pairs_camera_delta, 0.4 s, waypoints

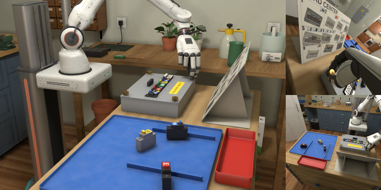R 245 -108 1662, 0 93 36, 17 36 -92, 17, tips 21 46 177, 33 84 177, 9 85 177, -14 59 81, -31 59 73. Base. Camera 599, -2 -93 -36

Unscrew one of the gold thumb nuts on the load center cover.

position x=-1 y=+0 z=-1 rotation rx=-0.5 ry=-34.4 rz=-14.0 grip=-15 thumb thumb_x=+1 thumb_y=+6 thumb_z=-1 index index_x=+0 index_y=-1 index_z=+0 middle middle_x=+0 middle_y=-2 middle_z=+0 ring ring_x=+0 ring_y=+1 ring_z=-1 little little_x=+1 little_y=+0 little_z=+0 | base forward=+0 left=+0 turn_left=+0.0
